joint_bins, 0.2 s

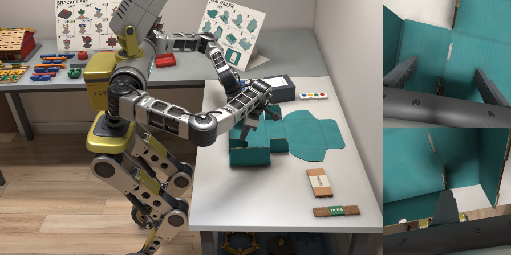R joints 81 28 -84 83 96 -100 56, 439 -121 82, -30 1 -95, -1 -100 -1, 0. L joints 71 34 -90 109 50 -80 79, 464 101 17, 39 0 -92, 1 -100 0, 100. Torso joints 317. Base. Camera 422 -1373 1017, -11 81 -58, 99 8 -8

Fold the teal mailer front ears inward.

135 130 130 139 119 132 132 0 129 130 122 134 117 130 137 231 129 128 128 128
